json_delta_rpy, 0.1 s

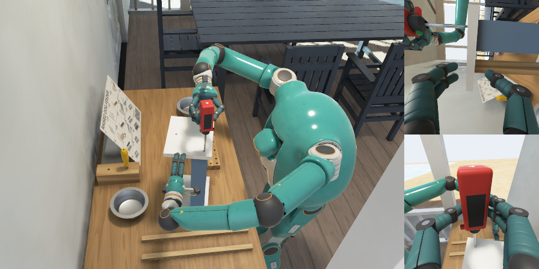R 412 87 532, 4 99 -15, 100 -4 1, 35, tips 0 -22 143, 12 30 147, -12 30 147. L 508 135 368, -22 -98 0, 0 0 -100, 49, tips 0 33 145, 12 -33 147, -12 -32 147. Base. Camera 566 958 1283, -11 -72 -68, -99 12 4

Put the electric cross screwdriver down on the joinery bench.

{"right": {"grip": 0.16}}
